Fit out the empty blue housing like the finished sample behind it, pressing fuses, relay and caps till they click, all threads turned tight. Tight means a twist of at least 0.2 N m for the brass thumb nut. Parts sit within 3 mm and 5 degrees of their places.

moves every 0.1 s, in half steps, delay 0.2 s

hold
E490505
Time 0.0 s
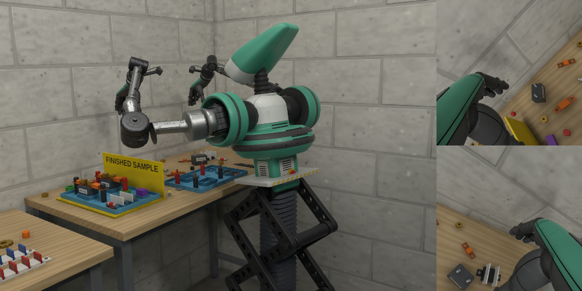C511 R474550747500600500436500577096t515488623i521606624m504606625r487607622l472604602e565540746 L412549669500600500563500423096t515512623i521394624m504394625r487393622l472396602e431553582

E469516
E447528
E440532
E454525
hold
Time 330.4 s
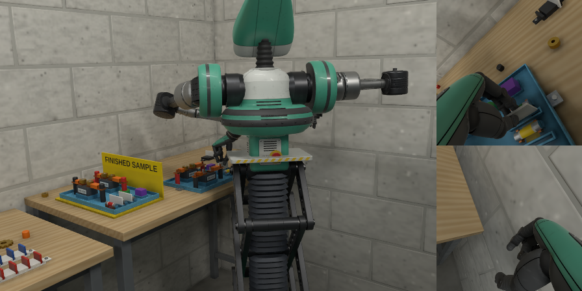C511 R611577735500600500494500600024t515520624i515574626m507544574r490540566l478539559e670525646 L504611698494600498581503441000t515461624i523447626m506446625r490457556l478458551e445544680

L500506500e504496504
L500506500
L500508500
L500508500
L500510500
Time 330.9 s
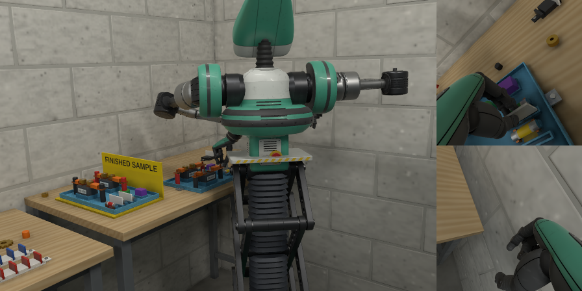C511 R611577735500600500494500600024t515520624i515574626m507544574r490540566l478539559e670525646 L504613698494600498581503441000t515461624i523447626m506446625r490457556l478458551e446544681

L500510498
hold
hold
Lt502488496i499508497m500505498
Lt501496499i500503499m500502499
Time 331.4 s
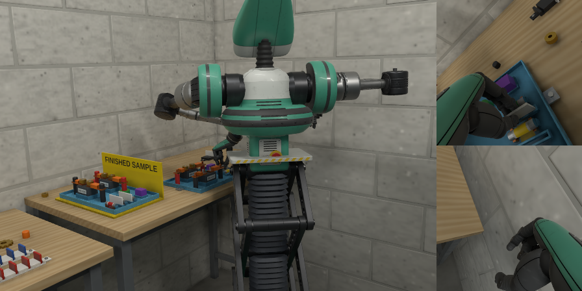C511 R611577735500600500494500600024t515520624i515574626m507544574r490540566l478539559e670525646 L504615698495600498581503441000t515461624i523447626m506446625r490457556l478458551e446545681

Lt500501500i500499500m500499500
Lt500501500i499498500
Lt500501500i499498500m500498500
Lt500502500i499498500m500497500
Lt500505500i500493500m500494500r500501501l500501501
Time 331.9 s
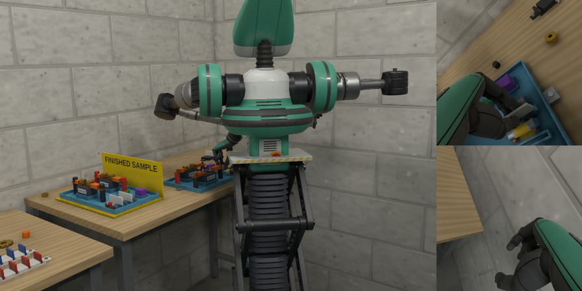C511 R611577735500600500494500600024t515520624i515574626m507544574r490540566l478539559e670525646 L504615698495600498581503441004t515463625i523445626m506444625r490457556l478458551e446545681

Lt500506500i500493500m500494500r500500503
Lt500504500r500501505l500501504
Lr500503505l501503505
Lt500502500r500502505l501501506
Li501499499r500501504
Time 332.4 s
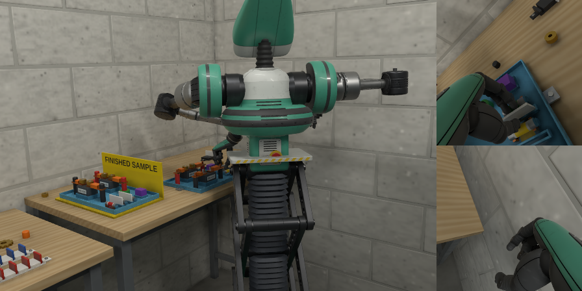C511 R611577735500600500494500600024t515520624i515574626m507544574r490540566l478539559e670525646 L504615698494600498581503441014t515467624i523438626m506438625r490459561l478461555e446545681

Ll500499503
Lt500502500r500500502l500500502
L500498500
L500494500r500500501
L500486500
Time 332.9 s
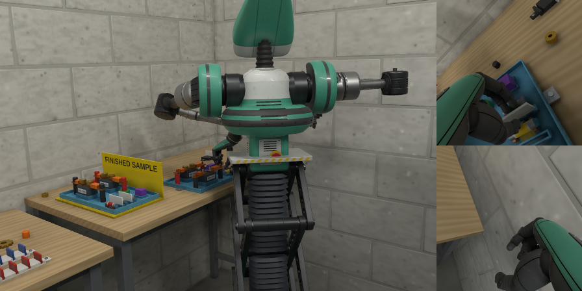C511 R611577735500600500494500600024t515520624i515574626m507544574r490540566l478539559e670525646 L504615698494600498581503441016t515469624i524437625m506438625r490460565l478461559e446545681

L500478500t500499500
L500472502t500499500
L497470510500504500500
L497470520500512500500e490460503
L493478538500522498500e488442503
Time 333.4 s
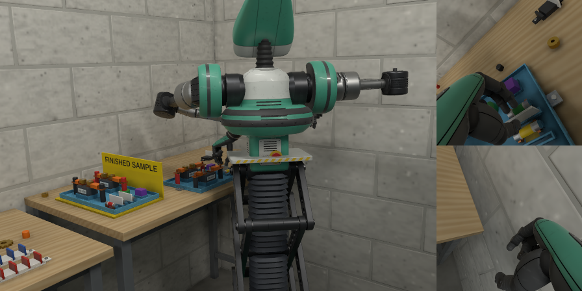C511 R611577735500600500494500600024t515520624i515574626m507544574r490540566l478539559e670525646 L504609699494600498579503439016t515469624i524437625m506438625r490460566l478461560e445543681

L491486551500530498500
L486492559500534498500
L486492563502538498500
L486494565502538498500
L488494565502538498500
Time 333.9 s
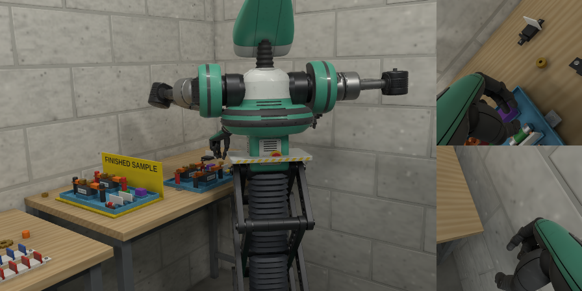C511 R611577735500600500494500600024t515520624i515574626m507544574r490540566l478539559e670525646 L501605714495600500558502419016t515469624i524437625m506438625r490460566l478461560e439532678

L488494565502538498500
L486492565502538498500
L486492565500538498500
L486494565500538498500
L488494565502538498500
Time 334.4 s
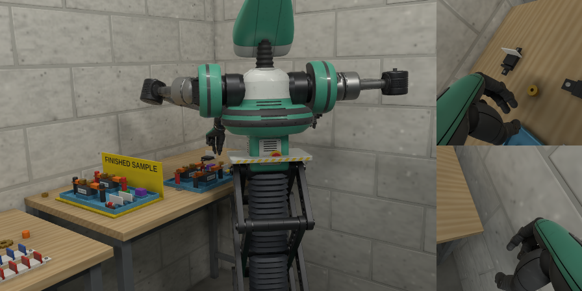C511 R611577735500600500494500600024t515520624i515574626m507544574r490540566l478539559e670525646 L497604731496600500527501404016t515469624i524437625m506438625r490460566l478461560e433528672

L488494565502538498500
L486492565500538498500e496486496
L486492565500538498500e502484502
L488494565500538498500e507488509
L488496565500538498500
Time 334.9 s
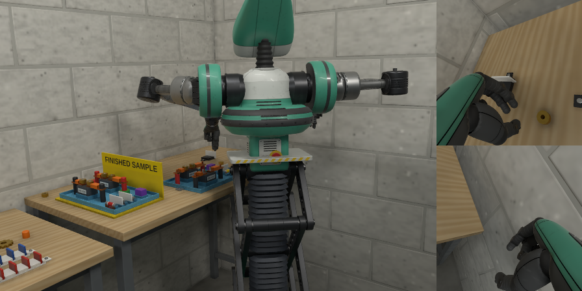C511 R611577735500600500494500600024t515520624i515574626m507544574r490540566l478539559e670525646 L494602747497600501496501400016t515469624i524437625m506438625r490460566l478461560e431525670

L488498565500538498500
L486502565500538498500
L485508567500538500500
L486514565502538500500
L486520561502536500500
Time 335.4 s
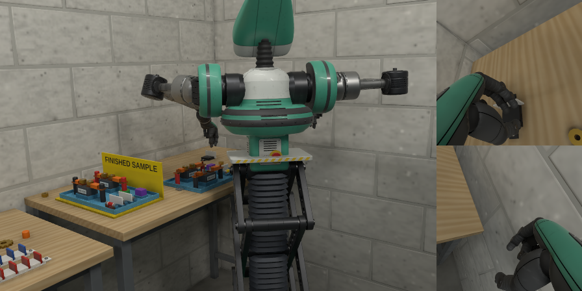C511 R611577735500600500494500600024t515520624i515574626m507544574r490540566l478539559e670525646 L491603764499600500462500408016t515469624i524437625m506438625r490460566l478461560e437525676

L486524555502532500500
L491520542500524500500
L494514528500518500500
L495506514
hold
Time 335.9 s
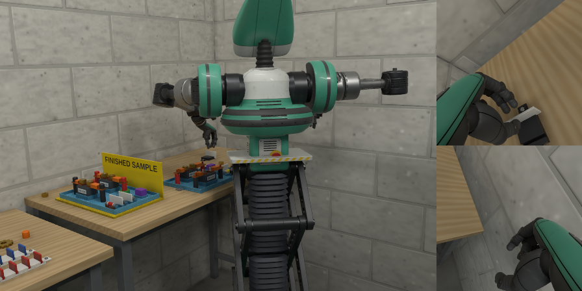C511 R611577735500600500494500600024t515520624i515574626m507544574r490540566l478539559e670525646 L489608777499600500440500420016t515469624i524437625m506438625r490460566l478461560e446535683

hold
hold
L502510496t500499500m500501500
L504518494502500500500t501494499i499502500m500503499r500500499l501500499
L504524494t500499500i500499501m500501500r500500501l501500500
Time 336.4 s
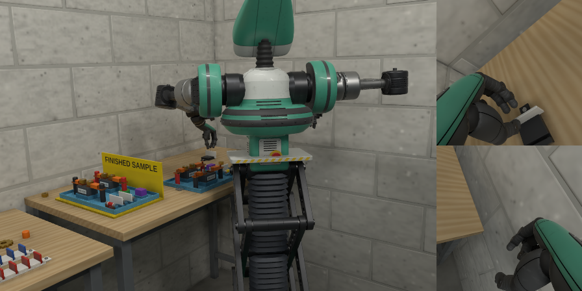C511 R611577735500600500494500600024t515520624i515574626m507544574r490540566l478539559e670524646 L489609777499600501439500421015t515468624i524437625m506438625r490460566l478461560e446536683

L502522498t500501500i500501500m500499500
L500522498r500500501
L500518500i500501500
L500510500
hold
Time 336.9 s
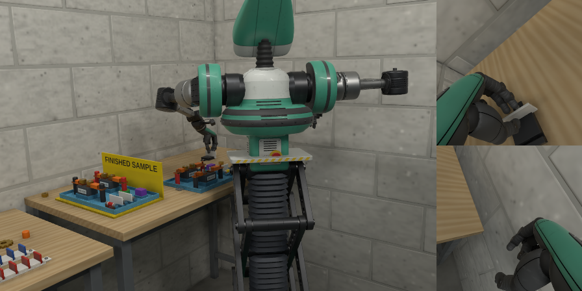C511 R611577735500600500494500600024t515520624i515574626m507544574r490540566l478539559e670525646 L489615776499600501439501421015t515468624i524438625m506438625r490460566l479461560e447539683

hold
Lt500498500i500503500m500502500
Lt500496500i500505500m500505500
Lt500496500i500505500
Lt500496500i500506500m500505500
Lt500496500i500506500m500505500
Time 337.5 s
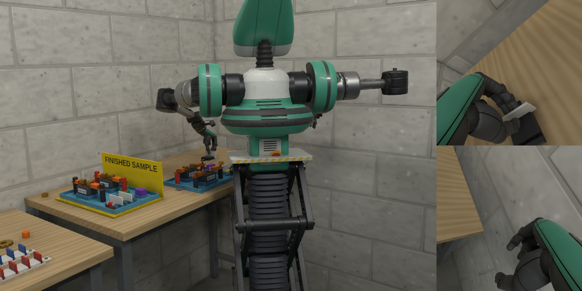C511 R611577735500600500494500600024t515520624i515574626m507544574r490540566l478539559e670525646 L489615776499600501439501421006t515464624i524443626m506443625r490460566l479461560e447539683

Lt500496500i500506500m500505500
L500500500t500501500i500502499m500505500
Lt500495498i499503498m500501499r500500499
Lt501489496i498505497m500503497r500500497l500500498
Lt502484494i498507497m500504496
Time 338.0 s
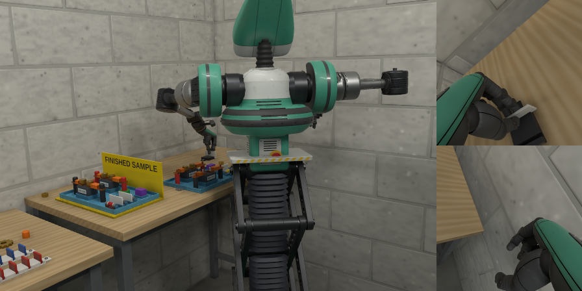C511 R611577735500600500494500600024t515520624i515574626m507544574r490540566l478539559e670525646 L489615777499600502439501421002t515464625i524447626m506447626r490460566l479461560e447539683

Lr500500497l501500497
Lt501487496r500500497
Lm499505498r500500497l501500498
Lr500500497l500500498
hold
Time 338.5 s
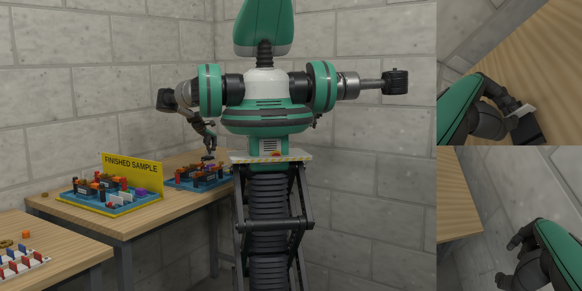C511 R611577735500600500494500600024t515520624i515574626m507544574r490540566l478539559e670525646 L489615777499600501439501421000t515461624i524447625m506446625r490460561l479461556e447539683

Lr500500497l500500498
L500496498
L502480494500498500500r500499498l500499498e492478499
L503464488500494500500
L508460470500484500500
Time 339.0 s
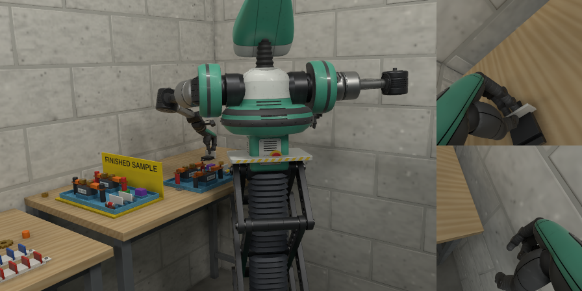C511 R611577735500600500494500600024t515520624i515574626m507544574r490540566l478539559e670525646 L489612776499600502440501420000t515461624i524447625m506446625r491459558l479460553e446537683

L513468451498474500500r499499499l500499499
L518476435498468500500
L521484431498466498500
L523488429498464498500r500499499l500499499
L521488431498464500500
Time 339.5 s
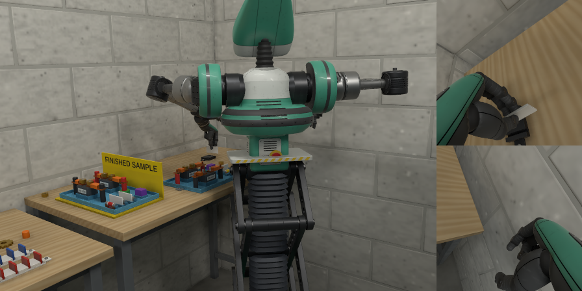C511 R611577735500600500494500600024t515520624i515574626m507544574r490540566l478539559e670524646 L493606761499600501462501408000t515461624i524447625m506446625r490458557l478459552e438524677

L519490433498462500500e479494479
L519492433498462500500e487498485
L521494431498464500500e491504489
L520492433500464498500e493504491
L521498431500464500500e496508498
